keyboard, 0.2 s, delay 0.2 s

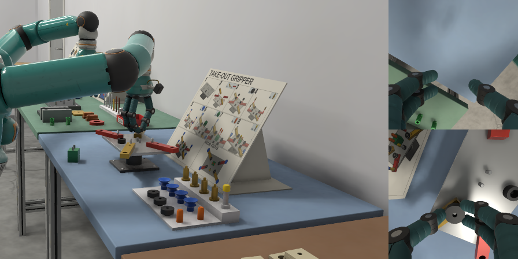R -146 266 1393, 0 100 1, -59 0 -81, 19, tips 0 -18 145, 12 17 147, -12 18 147. L -353 212 1671, 0 100 0, -57 0 -82, 41, tips 0 30 145, 12 -29 146, -12 -29 146. Base. Camera 1217, 1 19 98, 100 -5 0

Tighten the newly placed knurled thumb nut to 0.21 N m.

R> s1 e25 j1 x16 thumb 0 4 -2 index 0 -3 -1 middle 0 -3 -1 L> x1
